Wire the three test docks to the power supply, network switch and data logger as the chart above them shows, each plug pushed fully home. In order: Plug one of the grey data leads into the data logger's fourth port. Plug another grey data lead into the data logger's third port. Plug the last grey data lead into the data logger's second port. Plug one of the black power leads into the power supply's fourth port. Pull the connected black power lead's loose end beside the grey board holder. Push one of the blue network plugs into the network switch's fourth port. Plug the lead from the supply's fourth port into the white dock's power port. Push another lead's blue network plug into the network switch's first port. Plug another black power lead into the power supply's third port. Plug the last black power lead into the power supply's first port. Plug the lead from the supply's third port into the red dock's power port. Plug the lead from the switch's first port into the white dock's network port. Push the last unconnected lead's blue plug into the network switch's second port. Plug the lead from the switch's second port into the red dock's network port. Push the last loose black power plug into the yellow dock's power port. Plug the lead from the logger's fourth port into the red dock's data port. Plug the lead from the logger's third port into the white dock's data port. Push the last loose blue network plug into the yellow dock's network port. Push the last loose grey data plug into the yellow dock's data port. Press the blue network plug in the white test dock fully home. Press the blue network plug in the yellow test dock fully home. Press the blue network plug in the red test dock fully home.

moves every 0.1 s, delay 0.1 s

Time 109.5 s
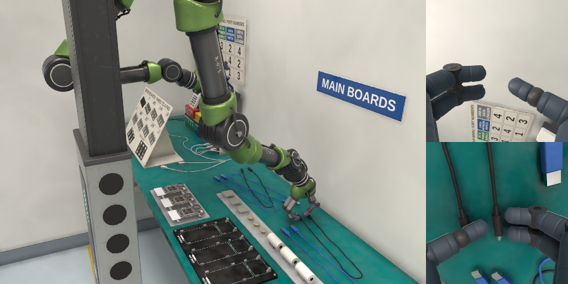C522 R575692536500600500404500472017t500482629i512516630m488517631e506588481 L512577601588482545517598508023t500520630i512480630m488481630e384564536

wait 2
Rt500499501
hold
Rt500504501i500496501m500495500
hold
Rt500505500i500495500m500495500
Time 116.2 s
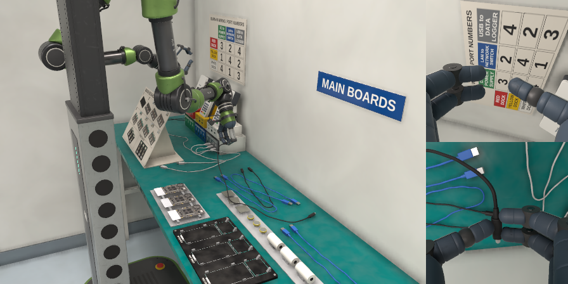C522 R512658628503600506457495590005t500488629i512511631m488511631e465590561 L472577688585481550516598509023t500520630i512480630m488481630e349564612

B504573507
B505572507
B505571507
R500500499501500500500 B505570507
B504568507
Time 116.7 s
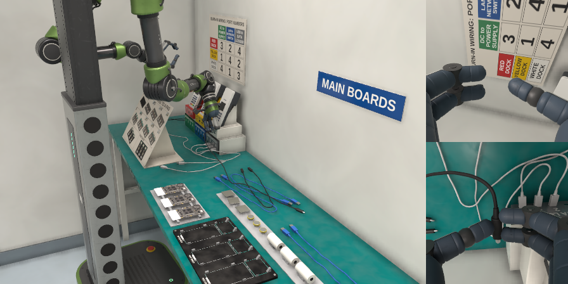C522 R495658664503600506455495589005t500488629i512511631m488511631e450590596 L453577723583481552516598510023t500520630i512480630m488481630e332564644

B504566506
R499499499 B504563506
B504560506
R500499499 B503556506
B503553505
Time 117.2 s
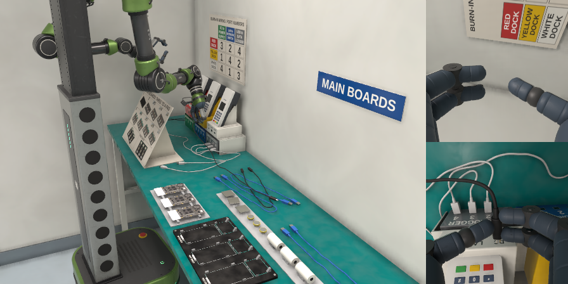C522 R479658695502600507453495588005t500488629i512511631m488511631e435590626 L436577754582481554516598510023t500520630i512480630m488481630e317564672

B503549504
B503545504
B503540504
B503535504
B502530503
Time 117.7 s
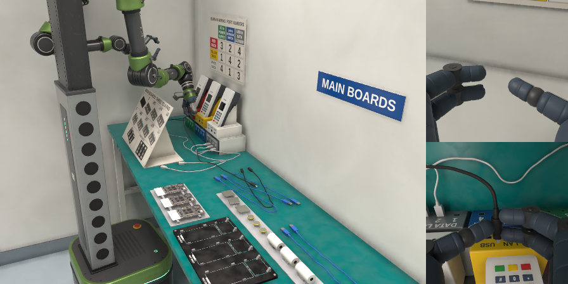C522 R468658716502600507452495587005t500488629i512511631m488511631e424590649 L424577774581481555516598510023t500520630i512480630m488481630e305564693

B501524502
B501519502
B501514501
B501509501
hold
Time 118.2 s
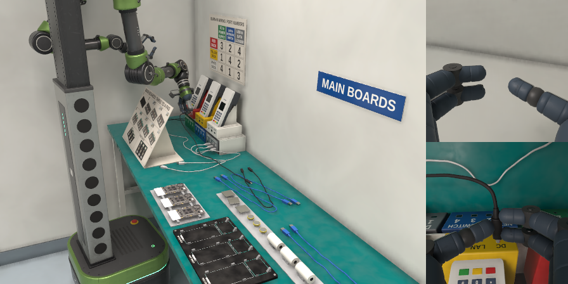C522 R462658727502600507451495587005t500489629i512511631m488511631e419590660 L418577785581481556515598510023t500520630i512480630m488481630e299564703

hold
hold
hold
hold
hold
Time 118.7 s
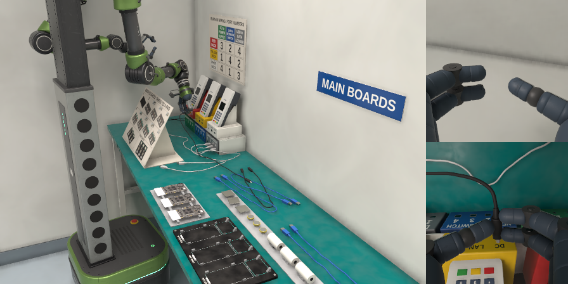C522 R462658728502600507451495587005t500489629i512511631m488511631e418590661 L418577785581481556515598510023t500520630i512480630m488481630e299564704

hold
R500500500
R500506499e500506500 L500505499e500506500
R500514499t500503498i500495497m500496498e500515500 L500514499e500515500
R500523499e500523500 L500523499e500523500
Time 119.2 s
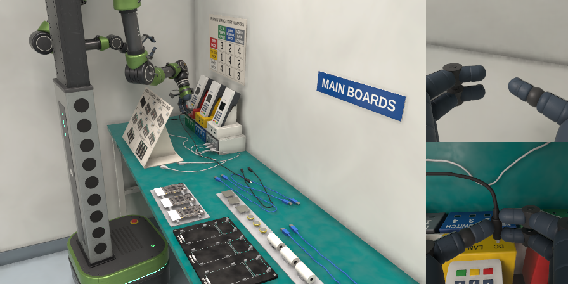C522 R462659728502600507451495587005t500489629i512511631m488511631e419590661 L418578785581481556515598510023t500520630i512480630m488481630e299564704

R499527499e500527500 L500527499e500527500
R500525500e500527500 L499525499e500527500
R499518500e500521500 L499519499e500520500
hold
hold
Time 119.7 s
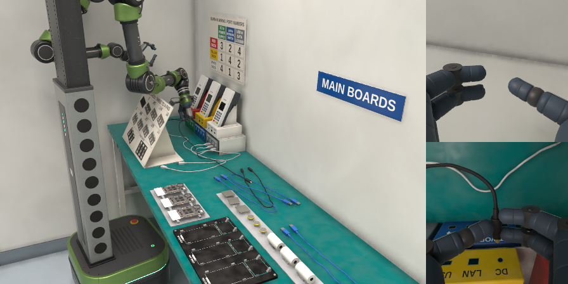C522 R462669728502600507451495587005t500488629i512510630m488510630e418600661 L418587785581481556515598510023t500520630i512480630m488481630e299574704

L500500499
hold
R500500499
hold
R499499501
R493493510503498499500
R485488522506496498500
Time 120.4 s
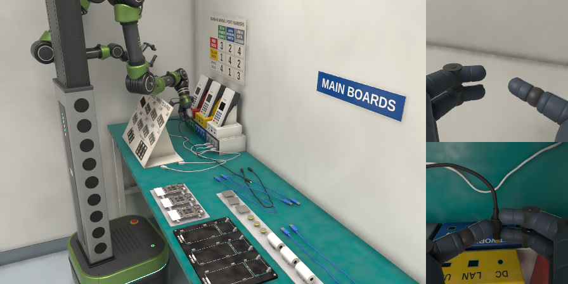C522 R462669728502600507451495587005t500488629i512510630m488510630e418601661 L418588785581481556515598510023t500520630i512480630m488481630e299575704

R482501532504498499500
R484522538499502501500
R491542536493505503500
R498549531490506504500
R506545524491505503500
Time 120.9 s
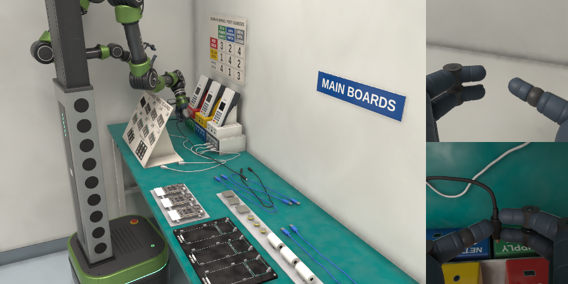C522 R456676741502600507452495587005t500488629i512510630m488510630e420599671 L418588785581481556515598510023t500520630i512480630m488481630e299575704

R512538518
R512525510498502501500
R507513503
hold
R500500498500500500500
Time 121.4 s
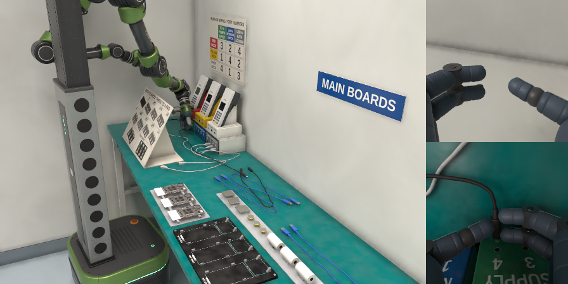C522 R460689748500600500455500590005t500488629i512510630m488510630e428589692 L418588785581482556515598510023t500520630i512480630m488481630e299575704

hold
hold
hold
hold
hold
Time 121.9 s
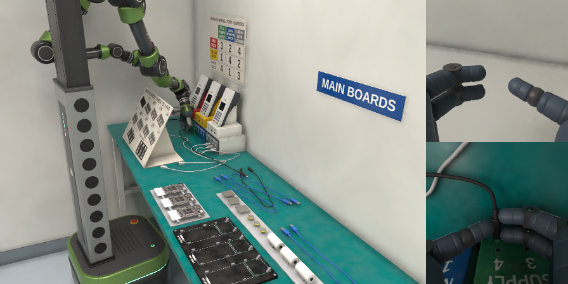C522 R460689748500600500455500589005t500488629i512510630m488510630e428589693 L418588785581481556515598510023t500520630i512480630m488481630e299575704

R499500499
hold
R501500500501500497500
R504499502502501494500
R505499502503501493500
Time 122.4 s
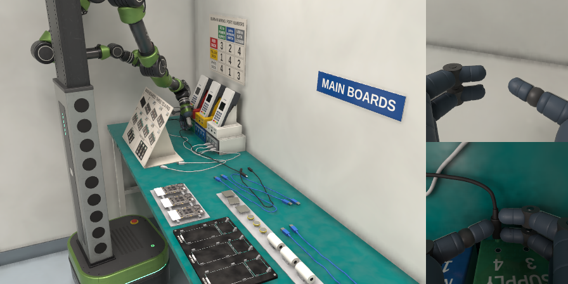C522 R460689748501600500455500589005t500488629i512510630m488510630e428589693 L418588785581481556515598510023t500520630i512480630m488481630e299575704

hold
hold
hold
hold
hold
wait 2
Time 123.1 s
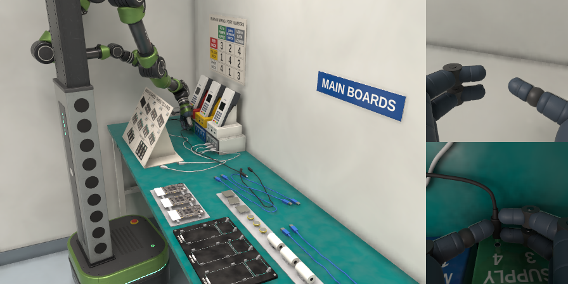C522 R461688748506600503456500590005t500488629i512510630m488510630e427590691 L418588785581481556515598510023t500520630i512480630m488481630e299575704

R500499499
R501499499500500501500
R503499500
R505499501
R505499501
R504499501
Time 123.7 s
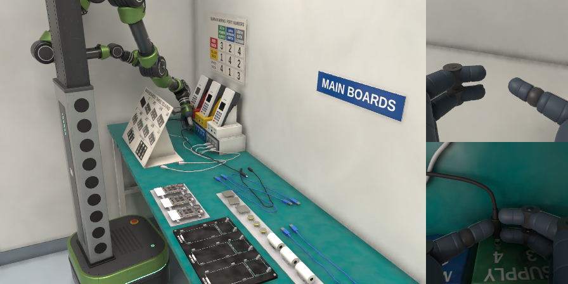C522 R462688749505600503456500590005t500488629i512510630m488510630e428590692 L418588785581481556515598510023t500520630i512480630m488481630e299575704

hold
R502499500
hold
hold
hold
